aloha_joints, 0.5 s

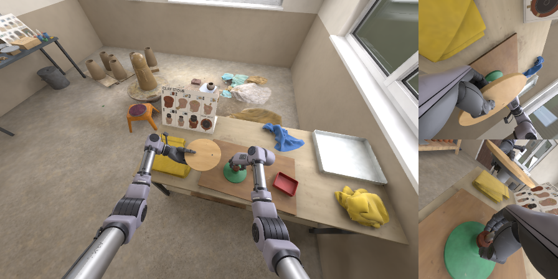R joints 34 -7 57 30 -80 -74, 579 -108 842, 0 0 -100, 26 97 0, 33, tips 14 22 124, 23 70 125, 5 71 125, -12 65 122, -32 65 109. L joints 33 11 59 74 -94 85, 580 142 963, -1 -98 20, -9 20 98, 15, tips 16 -38 123, 22 -69 125, 5 -68 124, -12 -65 121, -36 -84 110. Torso joints 541. Base. Camera 230 10 1642, 55 8 -83, 14 -99 0
[0.581, 0.196, 1.023, 1.298, -1.633, 1.492, 0.16, 0.016, -0.038, 0.123, 0.022, -0.069, 0.125, 0.005, -0.068, 0.124, -0.012, -0.065, 0.121, -0.036, -0.084, 0.110, 0.591, -0.114, 1.001, 0.524, -1.399, -1.291, 0.34, 0.014, 0.022, 0.124, 0.023, 0.070, 0.125, 0.005, 0.071, 0.125, -0.012, 0.065, 0.122, -0.032, 0.065, 0.109, 0.541, 0.000, 0.000, 0.000]

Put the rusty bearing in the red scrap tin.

[0.585, 0.197, 1.015, 1.309, -1.633, 1.488, 0.00, 0.022, -0.078, 0.098, 0.020, -0.041, 0.114, 0.005, -0.054, 0.119, -0.011, -0.057, 0.119, -0.037, -0.084, 0.110, 0.569, -0.119, 1.235, 0.507, -1.575, -1.181, 0.19, 0.018, 0.049, 0.116, 0.022, 0.054, 0.121, 0.005, 0.062, 0.122, -0.012, 0.065, 0.122, -0.032, 0.065, 0.109, 0.542, 0.000, 0.000, 0.000]
